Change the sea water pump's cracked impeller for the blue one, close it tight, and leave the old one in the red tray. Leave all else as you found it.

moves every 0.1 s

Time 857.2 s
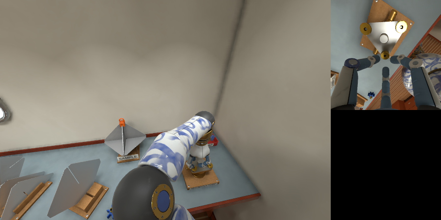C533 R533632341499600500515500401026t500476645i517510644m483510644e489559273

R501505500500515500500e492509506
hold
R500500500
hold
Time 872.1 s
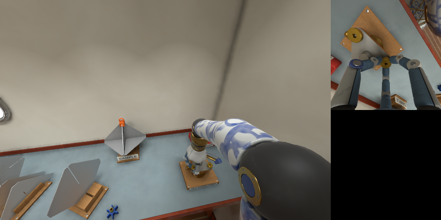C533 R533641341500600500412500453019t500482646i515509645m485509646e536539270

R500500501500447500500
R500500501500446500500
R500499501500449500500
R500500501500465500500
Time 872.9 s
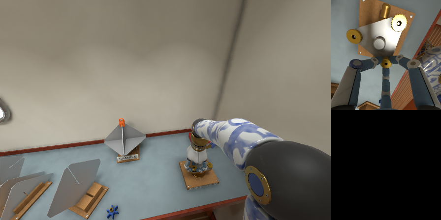C533 R533641341500600500495500400019t500483645i516509645m485509646e538539270

R500501500500492500500e517500502
R499501500500492500500e519501503
R499500501500491500500e521502503
R499501501500491501500e521503504
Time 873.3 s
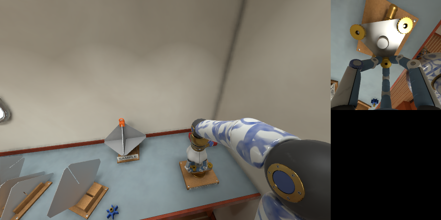C533 R533641341501600500508500400019t500483645i516509646m485509646e546540271

R499500501500492501500e521503503
R499500501500492500500e520503504
R499500501500492500500e520503504
R499500501500494501500
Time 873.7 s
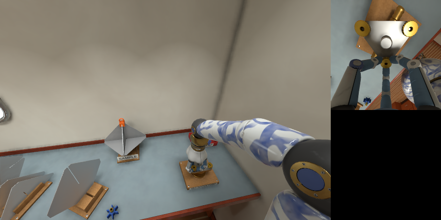C533 R533641341501600500520500402019t500483645i516509646m485509646e554541272

hold
hold
R499499501t500515492i480489488m519488488e505501500
R498498501500502500500t500504498i494497497m506496497e506502500
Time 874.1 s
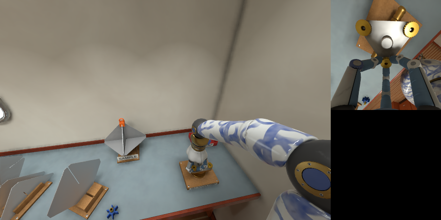C533 R533641341500600500522500402020t500483645i516509646m485509646e556541272

R499495501500508500500t500499500i501500500m499500500e503501499
R499493500500517500500t500498500m499500500e498498497
R499494500500532500500t500498500i500500499m498500500e492497496
R500498500500546500500t500497500i500501499m498501500e490497497
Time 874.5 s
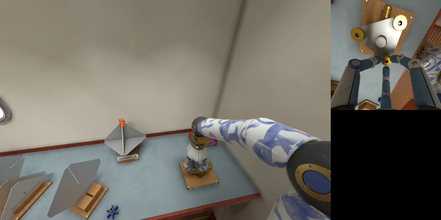C533 R533638341500600500485500401024t500480645i518510646m483510646e555541271

R500500500500551500500i502502500m497502500
R500500499500551500500t500498500i502502500
R500500500500551500500t500498500m497501500
R501500500500552500500t500497501i502501501
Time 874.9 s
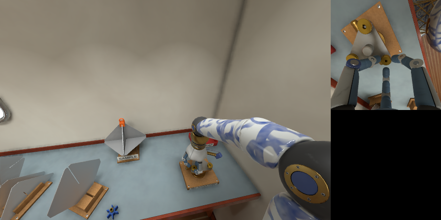C533 R533639341500600500420500440030t500478645i520512646m480512646e551540271

R501500500500552500500
R500500500501551500500t500498501m499501501
R500500500501551500500
R500500500500551500500m499500500
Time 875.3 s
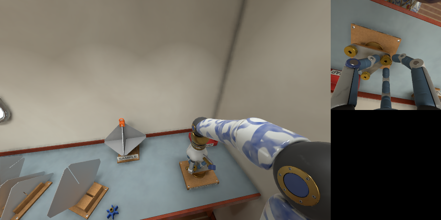C533 R533639341500600500401500515034t500475646i521512647m479513647e548540270

R500500500500551500500
R500500500500551500500
R500499500500552500500
R500499500500552500500
